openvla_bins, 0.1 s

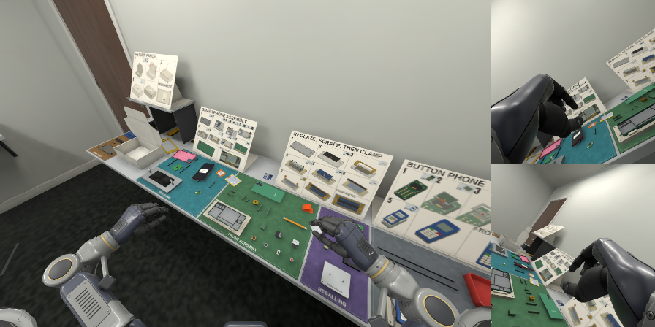R 200 188 470, -51 0 86, -32 -93 -19, 9, tips 15 30 125, 16 63 125, 6 44 74, -10 40 66, -21 39 60. L -280 173 557, 50 2 86, -35 92 18, 5, tips 15 -32 124, 15 -61 125, 6 -44 74, -10 -40 66, -22 -39 60. Base. Head 0 40. Camera 664, 0 -77 -64

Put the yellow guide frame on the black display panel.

141 126 139 129 129 127 22 128 128 128 128 128 128 128 128 128 128 128 128 128 128 128 128 128 128 128 128 128 14 128 128 128 128 128 128 128 128 128 128 128 128 128 128 128 128 128 128 128 128
